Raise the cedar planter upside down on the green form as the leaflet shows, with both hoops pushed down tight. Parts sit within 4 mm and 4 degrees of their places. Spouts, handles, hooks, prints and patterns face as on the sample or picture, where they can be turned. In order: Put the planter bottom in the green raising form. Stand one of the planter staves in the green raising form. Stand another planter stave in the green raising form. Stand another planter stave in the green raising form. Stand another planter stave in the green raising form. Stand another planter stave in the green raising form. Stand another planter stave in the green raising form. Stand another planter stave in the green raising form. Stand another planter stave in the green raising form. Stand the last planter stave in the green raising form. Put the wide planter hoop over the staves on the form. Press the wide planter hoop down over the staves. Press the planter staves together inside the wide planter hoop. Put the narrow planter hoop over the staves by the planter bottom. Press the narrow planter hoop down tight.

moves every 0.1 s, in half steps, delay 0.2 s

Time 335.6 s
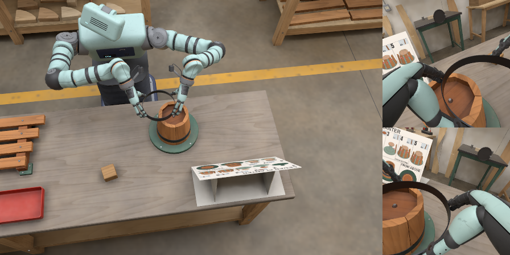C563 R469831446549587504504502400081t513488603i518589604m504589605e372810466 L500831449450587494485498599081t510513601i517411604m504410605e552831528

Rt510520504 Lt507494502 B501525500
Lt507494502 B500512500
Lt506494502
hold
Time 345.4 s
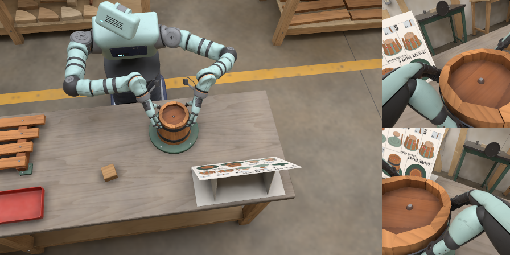C563 R480847440550587505504503400081t514489603i518592603m504589605e383822464 L511847443451587495485497599081t508511602i518407602m504410605e563839526

Ri503491502
Ri503491502
Rt517520503i503491502
Ri503491502
Rt516520503i503491502
hold
hold
Lt518496501
hold
Ri503490503
Ri503490503
Ri503490503 Lt518496501i504520505
Ri503490503
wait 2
Rt516519504
hold
Rt517518504i504490503 Lt519496501
Ri504490503
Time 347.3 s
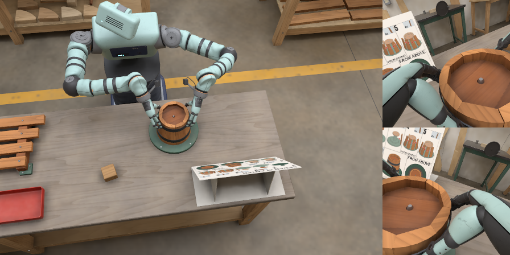C563 R480847440550587505504504400081t512489603i518591603m504589605e383822464 L510847443451587495485497599081t508511602i518407602m504411605e563840526

Ri504490503
R512508505503500500500t517519504i504490503 L477506502
R512510505i504490503 L477508502504502501500
R513512506504500501500i504490503 L477512502
R513514506t517519503i504490503 L479514501i505520505
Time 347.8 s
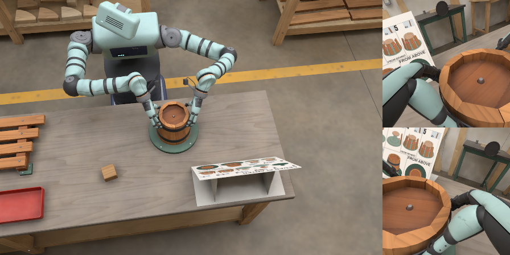C563 R480847440550587505504504400081t512489603i518591603m504589605e383822464 L510847443452587495485497599081t508511602i518407602m504411605e562839526

R513516506i504490503 L480514502503504503500
R512514505i504490503 L477512502
R513516506 L477512502
R513514506t518520503i504490503 L480512502i506520505
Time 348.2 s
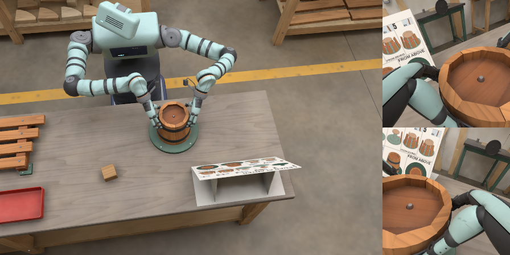C563 R480848440549587506504505400081t512488603i518591603m504589605e383822464 L510848443452587497486496599081t509512602i518407602m504410605e562840526

R512514505i504490503 L480512502
R512514505t519520503i504490503 L479512501503502503500t517495501
R513514506i504490503 L479512501
Rt519521503i504490503
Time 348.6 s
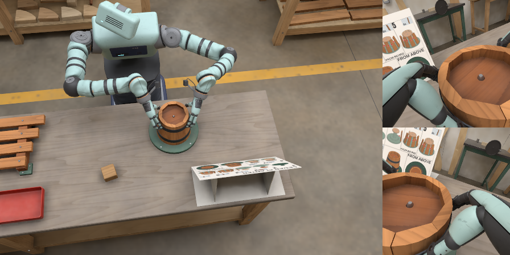C563 R480849440549587506504504400081t512489603i518591603m504589605e383823464 L510849443452587496486496599081t509512602i518407602m504410605e563841526

Ri504490503 Lt516495501
R513506506501502498500i504490503
Rt520521503
hold
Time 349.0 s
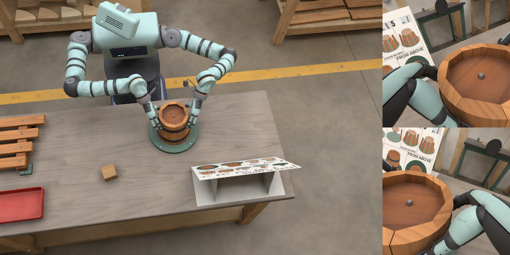C563 R480850440549587506504505400081t511489603i517591603m504589605e383823464 L511850443451587497486496599081t509512602i518407602m504411605e563841526

Ri505490503 Lt516495501
Rt521522503i505490503
hold
Lt516495501i505520505
Rt521521503
hold
Rt521520503 Lt516495501
hold
Rt522520503
hold
Ri505490503 Lt516495501
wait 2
Rt522521503
Ri504490503 Lt516495501
Ri504490503
Ri504490503
Rt522522503i504490503
Ri504490503
Ri504490503
Ri504490503
Ri504490503
Rt522523503i504490503 Lt516494502
Ri504490503
Ri504490503
Ri504490503
Ri504490503
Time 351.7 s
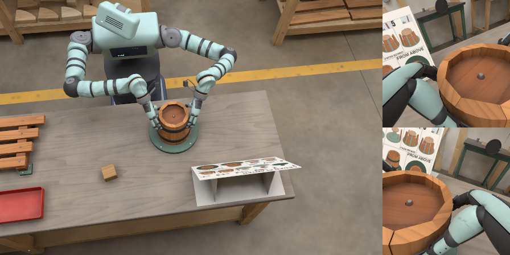C563 R480850440550587506504505400081t512489603i518591603m504589605e383823464 L510850443451587497485496599081t508512602i518407602m504410605e563841526

Ri504490503
Ri504490503
Rt522524503i504490503
R516508506t522524503i504490503
R516510506t522524502i504490503 L477508502
R518512507503500497500i504490503 L477510502500504500500
R518514507i504490503 L479512503i506520505
R516514506t522525502i504490503 L477510502
Lt517494501
hold
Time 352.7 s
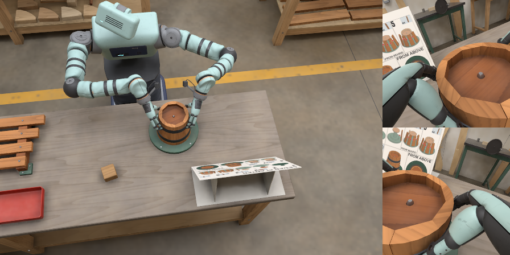C563 R480850440551586506504505400081t512489603i517592603m504589605e383824464 L510850443452588496486496599081t508512602i517406602m504411605e563841526

Ri505489503
Rt523525502i506489503 L479504503502502501500t517495501
Ri506489503 Li507521505
Rt523524502i506489503
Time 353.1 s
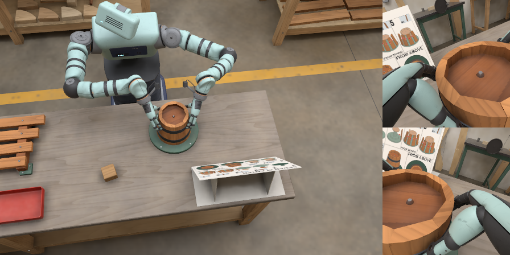C563 R480851440551586507504505400081t512489603i517592603m504589605e383825464 L510851442452588497486496599081t507511602i517406602m503410605e563841526

Rt523523502i506489503
Rt523522502i506489503
Ri506489503
Rt523521502 Li508521506
Rt523520502
Ri507488503
Rt523519502i507488503
Rt523518502i507488503
Ri507488503
Rt522518502i507489503
Rt522517502i507489503
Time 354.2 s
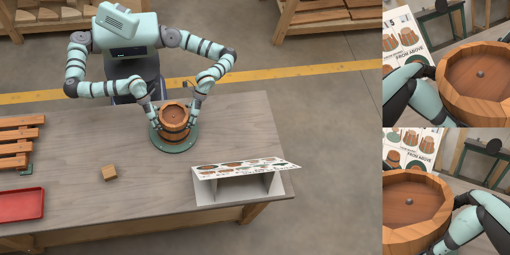C563 R480851439551586506504505400081t513487602i518591603m504589605e383824464 L510851443452588497485495599081t507511602i518405602m503410605e563841526

Ri507489503
Rt522516502i507489503
Ri507489503
Rt522515502i507489503
Rt521515502i507489503
Rt521515502i507490503
hold
Rt521515502
Rt521514502i507490502
Rt520514502i507490502
Ri507490502
Ri507491502
Rt521514502
Ri507491502 Lt517495502
Ri507491502
Ri507491502
Rt520514503i507491502 Lt517493502
Rt519514503i507491502
Rt517514503i507492502 Lt516492502i508522505
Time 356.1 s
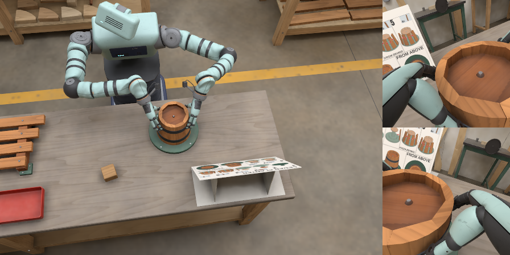C563 R480851439551586505503504400081t513486602i518591604m504589605e383824464 L510851442452588497485496599081t509513601i518405602m503410605e563841526

hold
Ri507492502
Rt517515503i507492502 Li508522506
Ri507492502
Ri507492502 Lt515492502
Rt517514503i507492502
Ri507492502
Ri507492502
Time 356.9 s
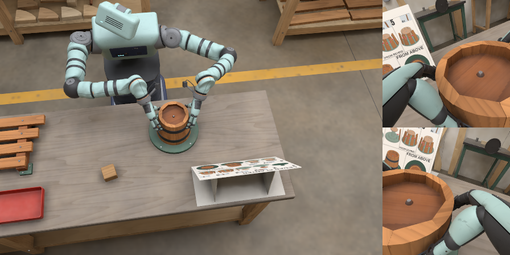C563 R480851439551586505503505400081t512486602i518591603m504589605e383824464 L510851443452588497485495599081t509513602i518405602m503410605e563841526

Rt517513503i507492502 Li507522506
Rt516513503i507492502
Ri507492502
Rt516513503i507492502
Ri507492502 Lt514492502
Rt516512503i507492502
Ri507492502
Rt515512503i507492502
Ri507492502
Ri507492502
Ri507492502 L480504502
R515508510500498500500i507493502 L480504502499504502500
L480506502
Rt514511503
R515510507 Lt513492502
hold
Ri507492502 L477506502
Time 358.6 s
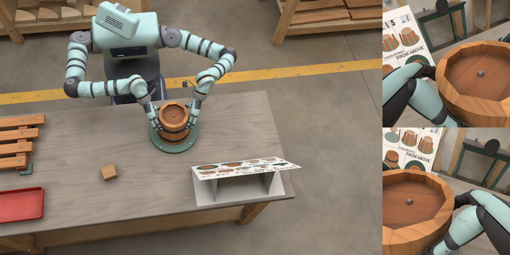C563 R480851439551586505503504400081t512486602i518592603m504589605e383824464 L510851443452588496485496599081t509513602i519405602m503410605e563841527

R514508509
Li506522505
Ri507491502
Rt513512503
hold
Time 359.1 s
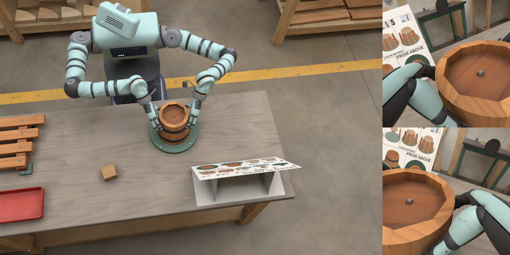C563 R481852439551586505503504400081t512485601i518592603m504589605e383825464 L510851443452588496485496599081t509513601i518405602m503410605e563841527

Li507522506
Ri507490503 Lt513491502
Ri507490503
Rt512512503
Ri506490503 Lt513491503
hold
Ri506489503
Rt511511503i506489503 Lt514490503
Ri506489503 L479504503t514489503
Ri506489503
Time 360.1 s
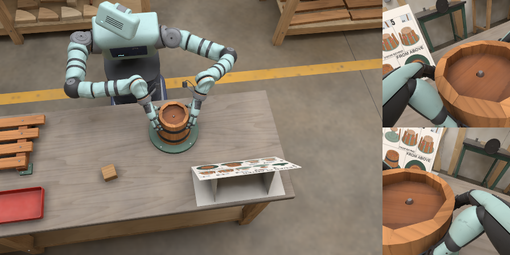C563 R481852439551586505503504400081t512485601i518592603m504589605e383825464 L510851443452588496484496599081t509513601i518405602m503410605e563841527

Li506522506
Rt510511503i506488503
Ri506488503
hold
Rt510511503
Rt509511503
hold
Ri505487504
hold
Rt508511503
hold
Rt508510503 Li507522506
Rt508510502i505486504
Ri505486504
Ri505486504
Rt508509502i505486504
Ri505485504
Rt508509502
Rt507509502i506485504
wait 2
Ri506484504
Rt508510502
hold
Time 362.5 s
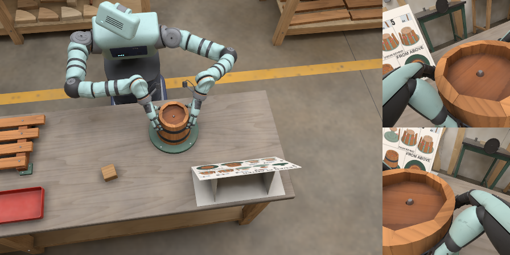C563 R481852440551586505502504400081t510486601i518592603m504589605e384824464 L510851443452588496484496599081t509513601i518405602m503410605e563841527

Rt508510503i506484504
Rt508510503i506484504 Lt513489503
Rt508511503i506484504
Rt508512503i506484504
R512502510i506484504 L480502502
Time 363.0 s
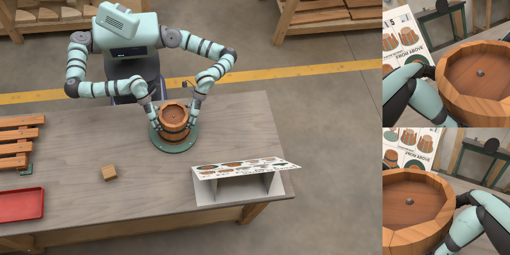C563 R481852439551586505502504400081t509486601i517592603m504589605e384824464 L510852443452588496484496599081t509513601i518405602m503410605e563841527

R512498507t509513504 L480498502
R511496509i506483504 L482494503
R508496509i507483504 L485494503
R502494510t509514504i507484504 L489494504
R497496510t509515504 L496494505
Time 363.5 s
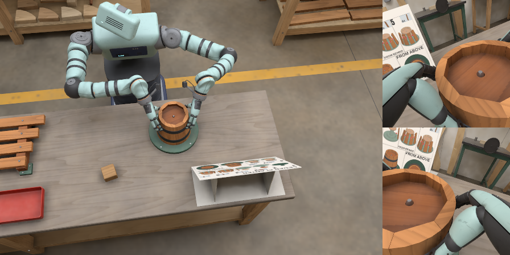C563 R481852439550586505502505400081t509485601i517591603m504589605e384824464 L510851442452588496485496599081t509514601i518406602m503410605e563841527

R490496510t509514504 L503494505
R484496507i505486503 L509494508i504520505
R475496505i503489502 L519494508499504502500i502518504
R465492505497498500500t504507501i502493501 L531492510496504502500t505492501e504512511
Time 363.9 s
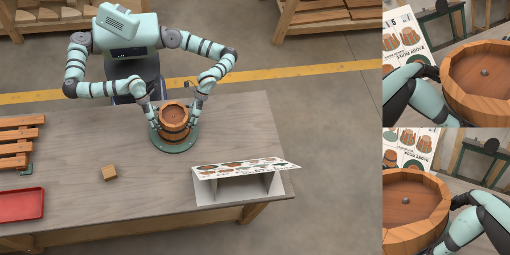C563 R478851439551586505502505400081t514492603i522584606m504589605e381824464 L513851443452588497486496599081t516511603i524411604m503410605e564840528

R453486500t501503500i500499500 L542488511496502502500t501496501
R437480495497498500500t496494499i498508498 L559480510t494504500i497501500
R433476494t495491499i496513497 L565476506499500502500t492507499i495489498
R444480496i496513497 L552480506i495486497
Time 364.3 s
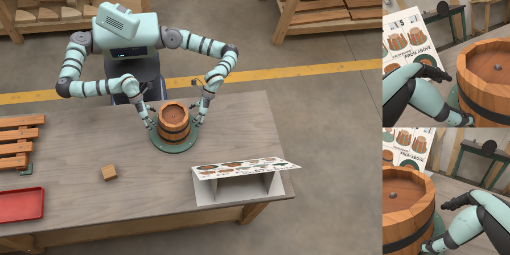C563 R468849439550586504503502400073t517497605i522576608m504589605e371823464 L523848444450587495487498599074t519504604i524426607m503410605e565840533

R463486498 L535486505i496489497
R483492499 L515492504
L503496503t499501500
hold
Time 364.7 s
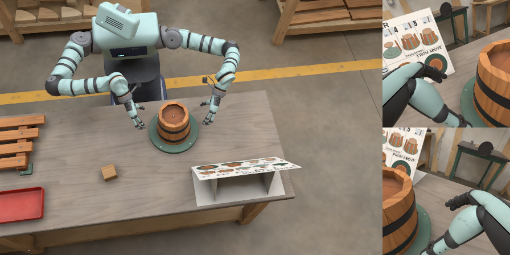C563 R460846438550586504504502400081t513490603i518587605m504589605e363822465 L531846445450586495487498599081t513510603i518412604m503410605e566839536

hold
hold
hold
R495498503 L496494505
hold
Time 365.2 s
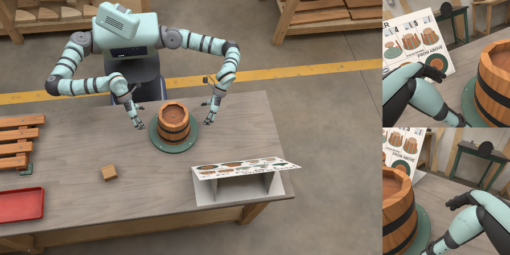C563 R460846438550586504504502400081t513490603i518587605m504589605e363822465 L531846445450586495487498599081t513511603i518411604m503410605e566839536

L496496502
hold
hold
R526508503 L472508500
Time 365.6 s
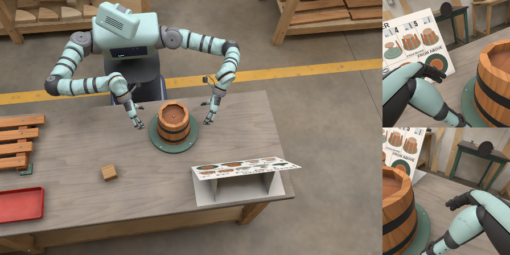C563 R459846438550586504504502400081t513490603i518587605m504589605e363822465 L531845445450586495487498599081t513511603i518411604m503410605e566839536

R555516506 L444520496
R563520508499500502500 L437522495498500499500
R559518507 L438516493
R549510507 L446510497
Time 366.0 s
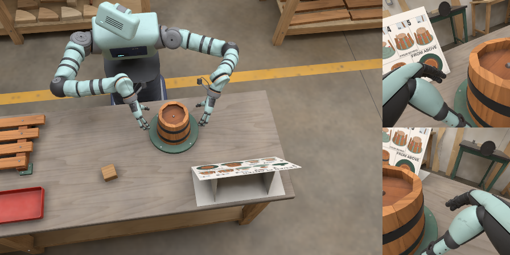C563 R469850439550587504504502400081t513490603i518587605m504589605e372824464 L522849444450587495487499599081t513511603i518411604m503410605e565840533

R539502506 L454504499500500500500
R528500507 L466500500
R519498505 L477496499
R513496503 L482498500
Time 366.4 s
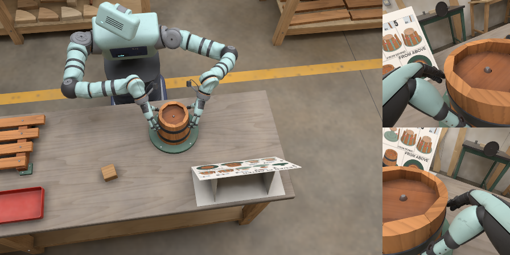C563 R479852440549587504504502400081t513490603i518588605m504589605e382824464 L512851443451587494487499599081t513511603i517411604m503410605e564842529

R512496505i501501500 L486498501
Ri502500500 L490498502t505498501i502503502
Rt506503502 Li503505502
L493498502t508497502
